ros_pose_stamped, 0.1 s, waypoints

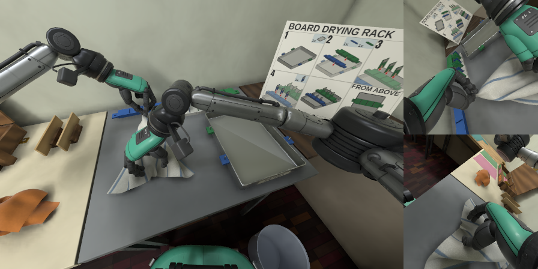R 385 146 29, 0 0 -100, -32 95 0, 44, tips 15 17 124, 24 76 126, 6 76 126, -10 40 66, -21 40 59. L 561 203 81, -1 -1 -100, -30 95 -1, 0, tips 13 -40 122, 25 -48 125, 5 -54 122, -10 -43 56, -22 -42 51. Base. Head 1 32. Camera 215 2 370, 65 2 -76, 2 -100 -1
right_pose: {position: {x: 0.3847, y: 0.1456, z: 0.0295}, orientation: {x: 0.164, y: -0.986, z: -0.002, w: 0.001}}
right_gripper: {position: 0.0437}
right_thumb: {thumb_x: 0.0151, thumb_y: 0.0174, thumb_z: 0.1244}
right_index: {index_x: 0.0240, index_y: 0.0761, index_z: 0.1256}
right_middle: {middle_x: 0.0060, middle_y: 0.0763, middle_z: 0.1258}
right_ring: {ring_x: -0.0097, ring_y: 0.0402, ring_z: 0.0659}
right_little: {little_x: -0.0211, little_y: 0.0395, little_z: 0.0591}
left_pose: {position: {x: 0.5610, y: 0.2028, z: 0.0814}, orientation: {x: 0.153, y: -0.988, z: 0.007, w: 0.004}}
left_gripper: {position: 0.0000}
left_thumb: {thumb_x: 0.0134, thumb_y: -0.0399, thumb_z: 0.1222}
left_index: {index_x: 0.0247, index_y: -0.0480, index_z: 0.1249}
left_middle: {middle_x: 0.0055, middle_y: -0.0540, middle_z: 0.1225}
left_ring: {ring_x: -0.0103, ring_y: -0.0426, ring_z: 0.0559}
left_little: {little_x: -0.0218, little_y: -0.0416, little_z: 0.0507}
base: {forward: 0.0000, left: 0.0000, turn_left: 0.000}
head: {pan: 0.025, tilt: 0.565}

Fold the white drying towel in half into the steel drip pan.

right_pose: {position: {x: 0.3842, y: 0.1450, z: 0.0191}, orientation: {x: 0.159, y: -0.987, z: -0.002, w: 0.000}}
right_gripper: {position: 0.0444}
right_thumb: {thumb_x: 0.0152, thumb_y: 0.0169, thumb_z: 0.1244}
right_index: {index_x: 0.0239, index_y: 0.0763, index_z: 0.1255}
right_middle: {middle_x: 0.0060, middle_y: 0.0765, middle_z: 0.1258}
right_ring: {ring_x: -0.0098, ring_y: 0.0394, ring_z: 0.0651}
right_little: {little_x: -0.0209, little_y: 0.0394, little_z: 0.0592}
left_pose: {position: {x: 0.5608, y: 0.2029, z: 0.0816}, orientation: {x: 0.153, y: -0.988, z: 0.000, w: 0.001}}
left_thumb: {thumb_x: 0.0166, thumb_y: -0.0495, thumb_z: 0.1188}
left_index: {index_x: 0.0210, index_y: -0.0389, index_z: 0.1211}
left_middle: {middle_x: 0.0063, middle_y: -0.0540, middle_z: 0.1225}
left_ring: {ring_x: -0.0105, ring_y: -0.0423, ring_z: 0.0561}
left_little: {little_x: -0.0213, little_y: -0.0413, little_z: 0.0509}
base: {forward: 0.0001, left: -0.0003, turn_left: -0.001}
head: {pan: 0.018, tilt: 0.563}
